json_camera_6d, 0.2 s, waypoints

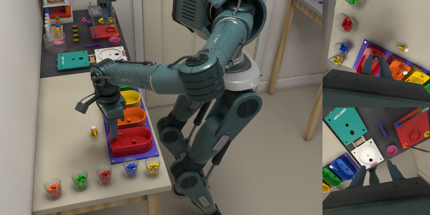R -225 -376 1473, 0 78 63, 7 -63 77, 60. L -147 70 1055, 1 78 63, -45 -56 69, 21. Base. Camera 801, 0 -78 -63
{"right": {"position": [-0.225, -0.376, 1.473], "rotation": [-0.998, -0.042, 0.054, 0.069, -0.628, 0.775], "gripper": 0.060}, "left": {"position": [-0.147, 0.070, 1.055], "rotation": [-0.890, 0.290, -0.351, -0.455, -0.557, 0.695], "gripper": 0.021}, "base": [0.000, 0.000, 0.000]}

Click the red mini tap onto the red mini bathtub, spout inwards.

{"right": {"position": [-0.225, -0.376, 1.473], "rotation": [-0.998, -0.038, 0.051, 0.064, -0.629, 0.775], "gripper": 0.060}, "left": {"position": [-0.147, 0.070, 1.055], "rotation": [-0.886, 0.294, -0.359, -0.464, -0.559, 0.688], "gripper": 0.023}, "base": [0.001, 0.000, 0.000]}
